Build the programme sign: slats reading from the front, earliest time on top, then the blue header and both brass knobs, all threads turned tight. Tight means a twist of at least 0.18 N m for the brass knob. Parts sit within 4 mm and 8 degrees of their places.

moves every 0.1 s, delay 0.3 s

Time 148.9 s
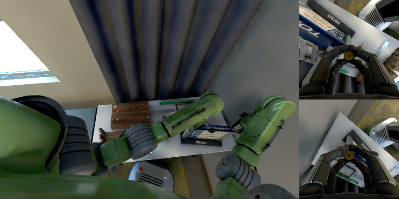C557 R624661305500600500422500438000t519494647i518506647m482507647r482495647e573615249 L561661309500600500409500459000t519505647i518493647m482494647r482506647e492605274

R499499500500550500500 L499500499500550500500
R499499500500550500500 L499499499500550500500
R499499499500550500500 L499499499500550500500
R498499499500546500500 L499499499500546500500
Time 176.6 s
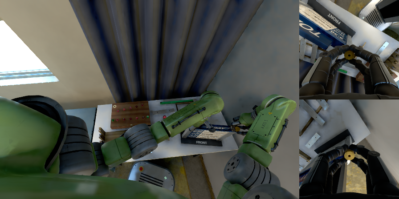C557 R624660305500600500583500445000t519492647i518508647m482512647r482487646e571599248 L561660309500600500414500449000t519508647i518494646m482492647r482507646e493606275

R499499500500543500500t500514493i500480489m500479490r500520491
R499499500500552500500t500512494i500483491m500485493r500513494 Lt500499500i500501501m500501500r500500501
R499499500500555499500t500516491i500477486m500478488r500519489 Lt500498500i500501500m500503499r500499500
R499499500500555499500 Lt500496499i500505499m500506498r500496499
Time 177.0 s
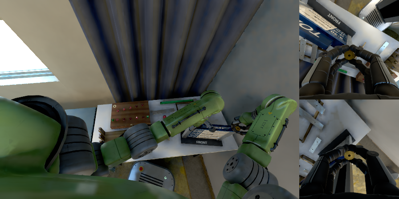C557 R624660305500600500568500427000t519494646i518505646m482506645r482495644e571600248 L561659309500600500414500449000t519509646i518493646m482491646r482507645e492605275

R499498500500554500500 Li500504499m500505499r500497499
R499498500500554500500r500519490 Lt500497499i500503499m500503499r500498499
R499499500500555500500 Lt499498499i500502499r500499500
R499498499500555500500 Li500501499m500502499
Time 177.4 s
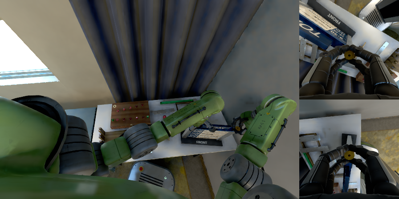C557 R624660305500600500494500400000t519495645i518505645m482506645r482495644e571604248 L561659309500600500414500449000t519508646i518494646m482492646r482506645e493605275

R499498499500555500500 Lt500499500i500501500m500501500r500500501
R499499500500554500500
R499499500500554500500 Li500501500
R498499499500554500500
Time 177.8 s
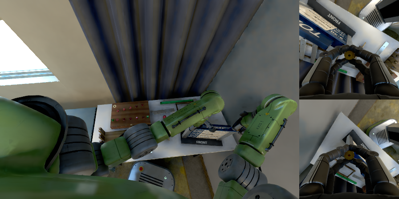C557 R624660305500600500423500436000t519495645i518505645m482506645r482495644e572609249 L561659309500600500414500449000t518508646i518494646m482492646r482506646e492605275

R498499499500555500500
R499499500500555500500
R499499500500555500500
R499498500500554500500
